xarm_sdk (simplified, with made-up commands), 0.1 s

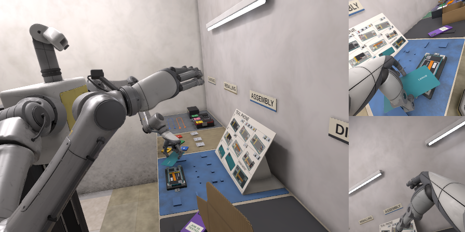R 508 -222 553, 36 90 -24, 88 -24 41, 104, tips 9 -10 133, 25 112 135, 7 113 135, -11 113 131. L 433 285 75, -8 -15 -98, -88 47 0, 39, tips 13 -13 128, 16 -88 128, 7 -48 68, -11 -47 60. Base. Camera 512 -777 628, -4 96 -28, 99 0 -13
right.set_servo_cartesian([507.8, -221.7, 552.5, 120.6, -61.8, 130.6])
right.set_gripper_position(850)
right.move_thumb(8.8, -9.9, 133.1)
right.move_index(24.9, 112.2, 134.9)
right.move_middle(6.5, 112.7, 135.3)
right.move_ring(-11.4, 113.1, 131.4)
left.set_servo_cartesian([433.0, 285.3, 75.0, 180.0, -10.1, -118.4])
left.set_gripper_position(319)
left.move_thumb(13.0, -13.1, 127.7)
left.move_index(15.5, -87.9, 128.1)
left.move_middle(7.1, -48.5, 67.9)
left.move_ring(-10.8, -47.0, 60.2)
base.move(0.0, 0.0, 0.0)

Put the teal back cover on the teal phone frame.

right.set_servo_cartesian([507.7, -221.7, 552.5, 120.5, -61.8, 130.7])
left.set_servo_cartesian([434.4, 256.0, 74.8, 180.2, -10.1, -108.4])
left.set_gripper_position(193)
left.move_thumb(13.4, -23.0, 126.4)
left.move_index(16.6, -77.5, 126.6)
left.move_middle(7.1, -47.7, 68.5)
base.move(0.0, -0.1, 0.0)
